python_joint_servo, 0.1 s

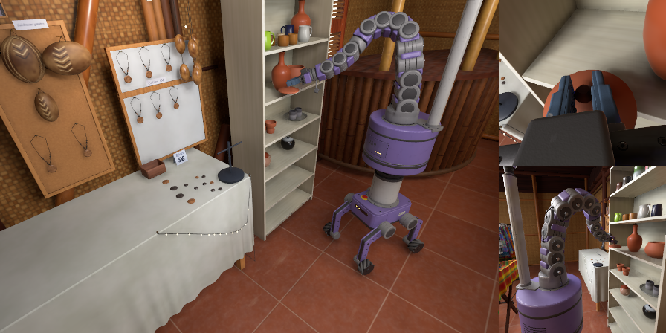R joints 36 4 17 35 7 -14 -39, 512 -365 1119, 76 -55 -35, -59 -81 0, 22. Torso joints 43. Base. Camera 1274 975 1521, -30 -80 -52, -93 37 -4
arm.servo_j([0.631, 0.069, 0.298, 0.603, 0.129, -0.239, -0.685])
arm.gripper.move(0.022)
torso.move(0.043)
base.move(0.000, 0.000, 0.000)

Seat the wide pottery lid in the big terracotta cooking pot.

arm.servo_j([0.727, 0.055, 0.300, 0.612, 0.156, -0.240, -0.711])
arm.gripper.move(0.000)
